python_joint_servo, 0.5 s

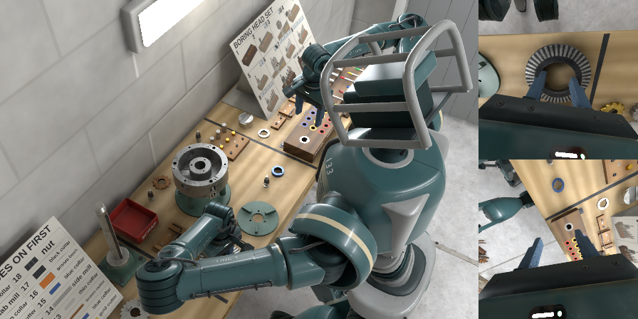R joints 102 75 -96 136 -84 92 165, 311 -269 199, 0 0 -100, 97 -23 0, 63. L joints 93 47 -124 126 -108 63 -112, 328 184 28, 0 0 -100, 26 97 0, 45. Torso joints 382. Base. Camera -70 725 1219, 35 -55 -76, -85 -53 0
right.servo_j([1.777, 1.307, -1.669, 2.377, -1.460, 1.598, 2.874])
right.gripper.move(0.063)
left.servo_j([1.626, 0.813, -2.172, 2.192, -1.887, 1.102, -1.957])
left.gripper.move(0.045)
torso.move(0.382)
base.move(0.000, 0.000, 0.000)

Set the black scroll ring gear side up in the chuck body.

right.servo_j([1.775, 1.310, -1.671, 2.379, -1.465, 1.594, 2.874])
left.servo_j([1.815, 0.733, -2.003, 2.231, -1.624, 1.241, -1.772])
left.gripper.move(0.056)
torso.move(0.383)
